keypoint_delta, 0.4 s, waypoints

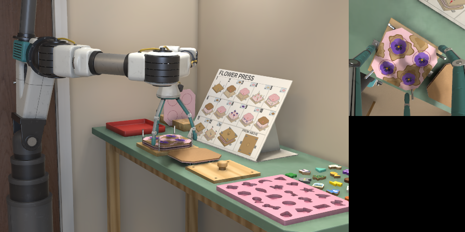R -21 473 2013, 0 100 0, 48 0 -88, 175, tips 0 -96 200, 83 48 200, -83 48 199. Base. Camera 518, 0 19 98, 100 0 0

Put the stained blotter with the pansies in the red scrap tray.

R500507499501499501501501501t500501500i499499500m501500500 B500501500
